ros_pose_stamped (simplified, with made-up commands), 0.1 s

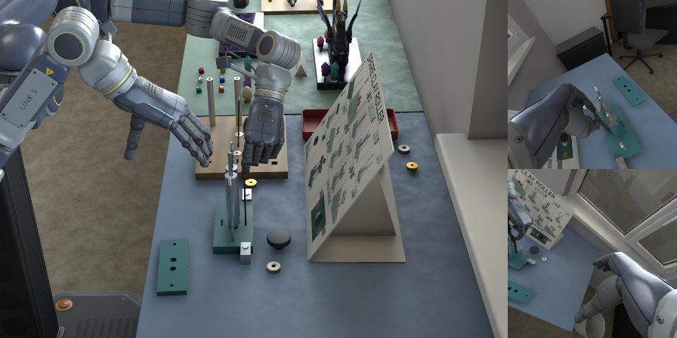R 361 -471 386, 0 0 -100, 100 0 0, 96, tips 15 -12 123, 21 106 124, 4 106 125, -13 107 122, -28 104 102. L 469 -182 163, -27 -2 -96, -1 100 -1, 6, tips 15 -33 124, 15 -62 125, 6 -45 63, -10 -43 56, -22 -42 51. Base. Camera 531 -1569 1100, -3 83 -56, 100 1 -3
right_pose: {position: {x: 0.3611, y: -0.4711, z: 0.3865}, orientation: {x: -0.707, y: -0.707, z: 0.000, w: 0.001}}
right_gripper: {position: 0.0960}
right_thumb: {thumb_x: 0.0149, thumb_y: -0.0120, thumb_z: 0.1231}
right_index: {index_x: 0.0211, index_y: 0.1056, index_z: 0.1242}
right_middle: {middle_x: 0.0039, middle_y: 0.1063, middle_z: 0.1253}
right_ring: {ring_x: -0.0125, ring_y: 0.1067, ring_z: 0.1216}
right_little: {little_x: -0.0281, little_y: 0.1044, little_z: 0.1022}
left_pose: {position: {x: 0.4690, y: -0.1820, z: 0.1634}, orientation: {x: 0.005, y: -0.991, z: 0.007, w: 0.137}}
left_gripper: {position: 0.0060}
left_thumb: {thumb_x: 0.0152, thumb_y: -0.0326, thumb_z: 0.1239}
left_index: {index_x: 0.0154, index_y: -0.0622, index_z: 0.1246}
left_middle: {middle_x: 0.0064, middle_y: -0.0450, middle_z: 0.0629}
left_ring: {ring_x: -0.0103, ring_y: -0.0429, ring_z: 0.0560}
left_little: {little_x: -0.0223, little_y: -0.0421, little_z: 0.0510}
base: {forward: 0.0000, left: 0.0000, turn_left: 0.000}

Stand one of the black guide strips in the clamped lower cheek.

right_pose: {position: {x: 0.3610, y: -0.4711, z: 0.3864}, orientation: {x: -0.707, y: -0.707, z: 0.000, w: 0.002}}
left_pose: {position: {x: 0.4680, y: -0.1800, z: 0.1627}, orientation: {x: 0.003, y: -0.991, z: 0.008, w: 0.135}}
left_gripper: {position: 0.0000}
left_thumb: {thumb_x: 0.0165, thumb_y: -0.0479, thumb_z: 0.1190}
left_index: {index_x: 0.0174, index_y: -0.0486, index_z: 0.1202}
left_middle: {middle_x: 0.0064, middle_y: -0.0451, middle_z: 0.0631}
left_ring: {ring_x: -0.0106, ring_y: -0.0424, ring_z: 0.0559}
left_little: {little_x: -0.0217, little_y: -0.0416, little_z: 0.0509}
